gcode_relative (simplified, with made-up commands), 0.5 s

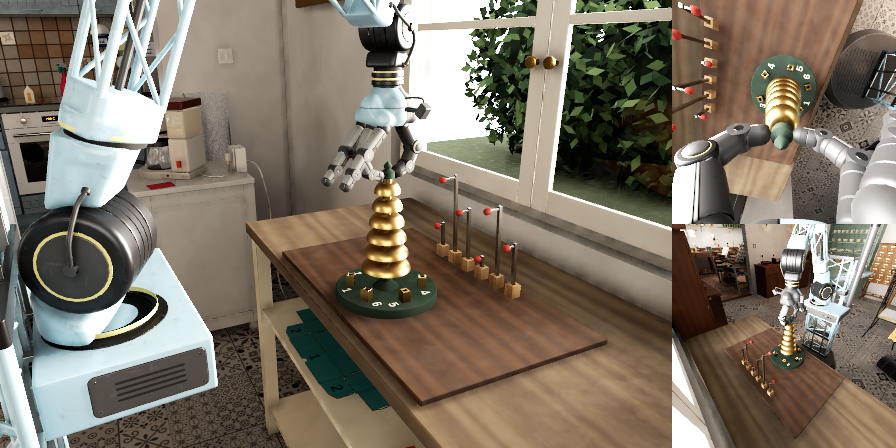R 604 126 271, 1 0 -100, -99 -14 -1, 26, tips 0 -28 158, 30 124 157, 0 20 161, -30 122 159. Base. Camera 41 -703 529, 45 83 -33, 88 -48 -2

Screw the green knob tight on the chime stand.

G91 G1 X1.2 Y0.9 Z-0.8 A0.0 B0.1 C-43.5 S6.3
M100 (thumb) 0.0 15.7 -6.2
M100 (index) 0.0 -13.2 10.6
M100 (middle) 0.0 -16.8 -11.4
M100 (ring) 0.0 -13.9 11.3
